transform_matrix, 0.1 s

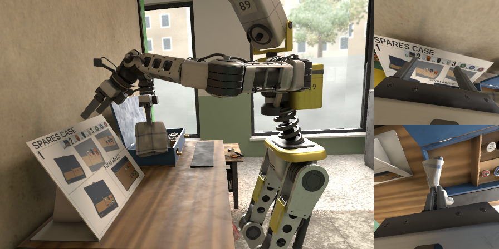R 541 -120 204, 0 0 -100, -15 -99 0, 3. L 675 196 303, 73 -11 -67, -15 -99 0, 90. Base. Camera 408 1010 403, -3 -98 -19, -100 4 -6
right matrix: 0.989 -0.149 -0.003 0.541 -0.149 -0.989 0.001 -0.120 -0.003 0.000 -1.000 0.204; gripper: 0.003
left matrix: 0.663 -0.149 0.734 0.675 -0.097 -0.989 -0.112 0.196 0.743 0.003 -0.670 0.303; gripper: 0.090
base: 0.000 0.000 0.000

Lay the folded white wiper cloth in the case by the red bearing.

right matrix: 0.989 -0.149 0.001 0.540 -0.149 -0.988 0.024 -0.134 -0.003 -0.023 -1.000 0.162; gripper: 0.001
left matrix: 0.661 -0.149 0.735 0.676 -0.098 -0.989 -0.113 0.196 0.744 0.002 -0.668 0.303
